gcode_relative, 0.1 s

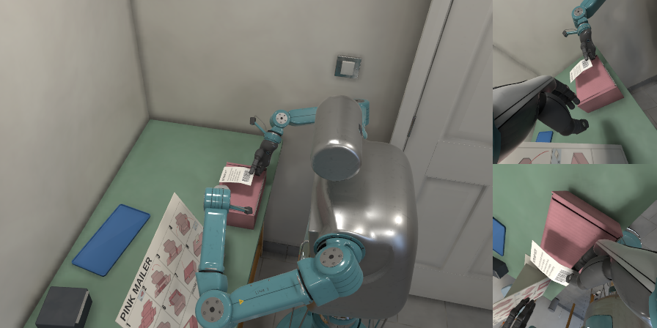R 361 -263 956, 27 96 0, 0 0 -100, 0, tips 15 41 124, 17 51 125, 6 45 63. L 412 -38 993, 2 -9 -100, -26 96 -9, 35, tips 15 -22 124, 21 -72 125, 4 -72 125. Base. Camera 182 886 2085, 12 -72 -68, -98 -18 1

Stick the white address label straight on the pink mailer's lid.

T1 G91 G1 X-0.1 Y0.0 Z-0.5 A0.0 B0.2 C0.0 S0.0
T2 G91 G1 X2.5 Y-15.8 Z-4.0 A0.5 B0.0 C-0.7 S35.2
